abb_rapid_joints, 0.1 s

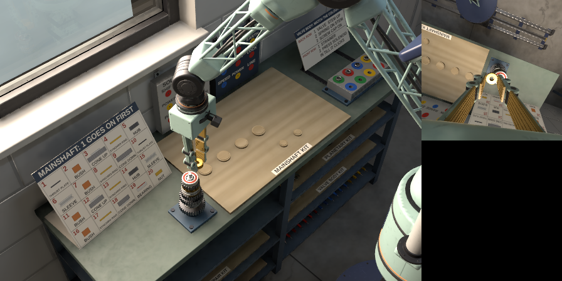R joints -37 33 107 -1 41 -154, 611 436 251, 0 -2 -100, -22 98 -2, 35. Torso joints 153. Camera -238 1136 1531, 50 -45 -74, -68 -73 -2
MoveAbsJ [-37.3,33.2,106.9,-1.3,40.5,-154.4], vmax, fine, tool0;
g_MoveTo 34.7;
Set_torso [153.4];

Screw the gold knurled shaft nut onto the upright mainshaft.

MoveAbsJ [-38.4,34.2,105.4,0.0,40.2,-158.0], vmax, fine, tool0;
g_MoveTo 25.2;
